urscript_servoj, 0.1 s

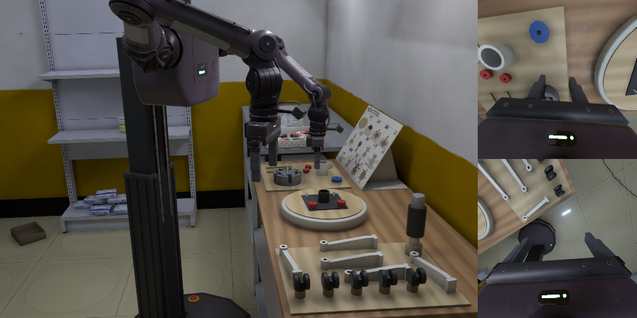R joints -43 126 31 112 -64 17 139, 442 -320 337, 0 0 -100, 0 -100 0, 110. L joints 66 73 -104 88 -53 -5 -62, 390 448 104, 0 0 -100, 24 -97 0, 47. Torso joints 849. Base. Camera 798 -1302 693, -38 88 -30, 92 39 -3
servoj([-0.7569, 2.2053, 0.5481, 1.9530, -1.1134, 0.2980, 2.4194]) # right
rq_move(0) # right
servoj([1.1584, 1.2689, -1.8201, 1.5286, -0.9182, -0.0947, -1.0886]) # left
rq_move(146) # left
set_torso([0.849])
set_base([0.000, 0.000, 0.0000])

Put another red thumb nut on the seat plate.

servoj([-0.7577, 2.2064, 0.5483, 1.9520, -1.1133, 0.2983, 2.4194]) # right
servoj([1.0861, 1.3385, -1.8187, 1.4614, -0.8396, -0.0426, -1.0273]) # left
set_base([0.000, 0.000, -0.0001])
